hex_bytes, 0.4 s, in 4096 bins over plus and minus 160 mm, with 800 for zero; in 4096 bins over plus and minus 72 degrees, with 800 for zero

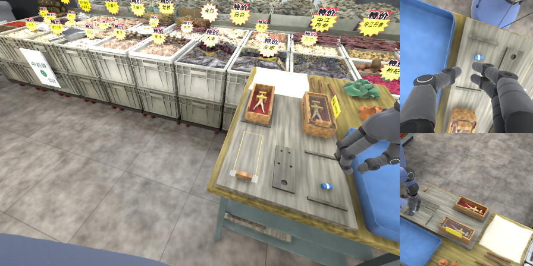R 423 410 301, -9 99 -5, -98 -8 16, 21, tips 0 -23 177, 15 21 178, -15 21 178. Base. Camera 520, 0 69 72, 100 0 0

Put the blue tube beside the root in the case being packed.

85A86781667D84B9EBDD6800800800800800800800800800800800800
